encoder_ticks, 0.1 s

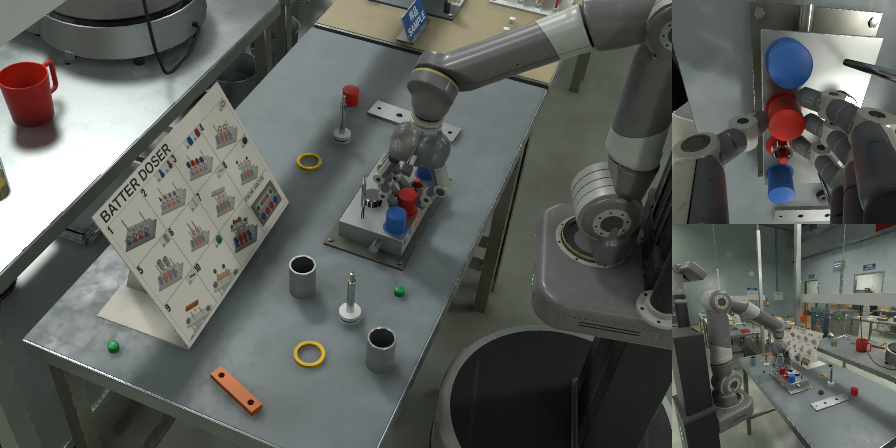R joints -7 -8 -4 127 -20 65 -1, 432 12 911, 9 -2 -100, 97 -21 9, 36, tips 0 -28 175, 30 22 177, 0 31 178, -30 21 177. Torso joints 574. Base. Camera 352 1274 2017, 13 -71 -69, -98 -20 3
1963,1962,1998,3498,1824,2785,2037,36,0,-28,175,30,22,177,0,31,178,-30,21,177,574,0,0,2048

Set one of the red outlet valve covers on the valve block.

1963,1962,1998,3498,1824,2785,2037,39,0,-29,175,30,24,177,0,34,178,-30,24,177,574,0,0,2048
